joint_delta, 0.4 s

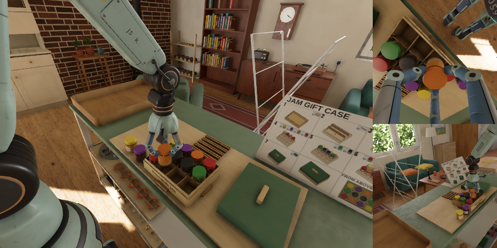R joints 6 5 130 1 38 -112, 331 -37 146, 0 0 -100, -26 97 0, 41, tips 0 -28 146, 25 14 146, -25 15 146. Torso joints 283. Base. Camera 60 -373 533, 62 56 -55, 68 -73 4

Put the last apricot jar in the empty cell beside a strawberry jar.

R495565525496407507485t500516494i480490491m520488490 B500500500
